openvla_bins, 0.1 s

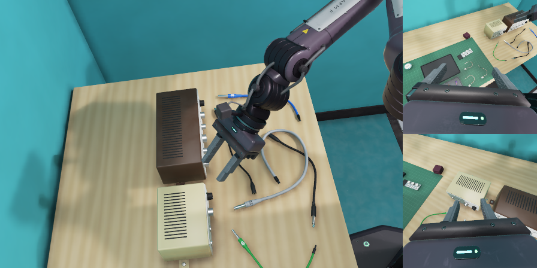R 30 74 920, -51 76 39, -55 -64 54, 49. L 270 399 470, -56 12 82, 48 -76 44, 110. Camera 1787, -12 -56 -82

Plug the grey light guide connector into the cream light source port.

142 135 137 129 133 135 85 128 128 128 128 128 128 255
